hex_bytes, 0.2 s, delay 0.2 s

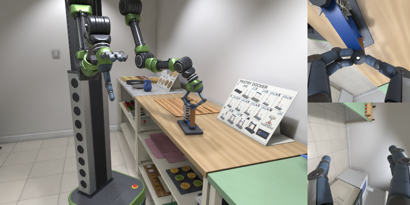R -125 108 674, 40 45 -79, 21 -89 -40, 126, tips 0 -75 146, 12 74 147, -12 74 147. L 218 333 1132, -2 100 1, 89 2 -45, 19, tips 0 19 128, 12 -19 131, -12 -17 130. Base. Camera 482, 0 26 96, 100 -1 0

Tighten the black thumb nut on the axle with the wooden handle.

800800800800800800000800800800800800800800800800800800800800800800F62800800800800800800800800800800800800
